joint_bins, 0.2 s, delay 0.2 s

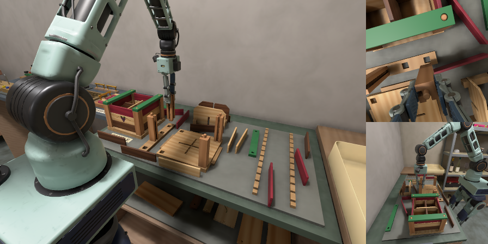R joints 7 35 20 92 -14 56 -72, 559 69 185, 0 0 -100, 100 0 0, 28. Torso joints 417. Base. Camera -140 -348 496, 79 40 -48, 45 -90 -1

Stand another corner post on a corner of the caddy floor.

136 129 126 137 127 117 121 35 128 128 128 128
